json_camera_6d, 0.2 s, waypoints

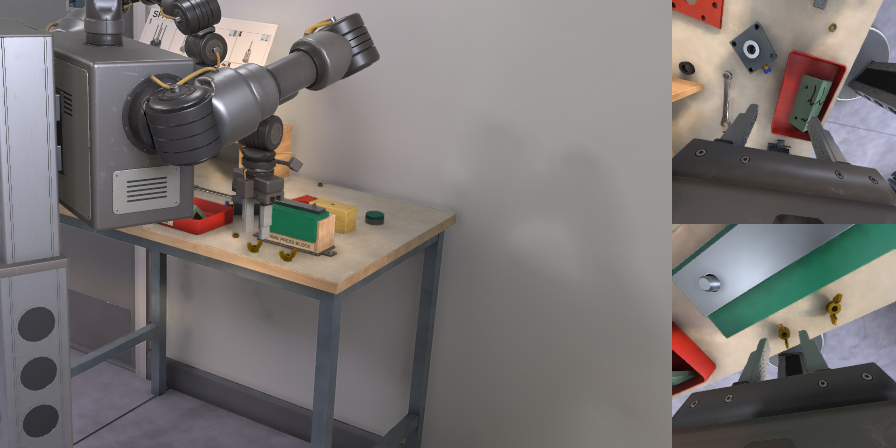R -164 12 1841, -6 95 31, 70 27 -66, 41. L -295 -186 2003, -6 95 32, -51 24 -83, 70. Base. Camera 649, 7 -95 -32
{"right": {"position": [-0.164, 0.012, 1.841], "rotation": [0.713, -0.178, 0.678, 0.699, 0.267, -0.664], "gripper": 0.041}, "left": {"position": [-0.295, -0.186, 2.003], "rotation": [0.858, 0.213, -0.467, -0.509, 0.243, -0.826], "gripper": 0.070}, "base": [0.000, 0.000, 0.000]}

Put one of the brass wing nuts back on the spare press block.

{"right": {"position": [-0.167, 0.023, 1.844], "rotation": [0.713, -0.178, 0.678, 0.698, 0.267, -0.664], "gripper": 0.041}, "left": {"position": [-0.295, -0.186, 2.003], "rotation": [0.858, 0.214, -0.467, -0.510, 0.242, -0.826], "gripper": 0.070}, "base": [0.000, 0.000, 0.000]}
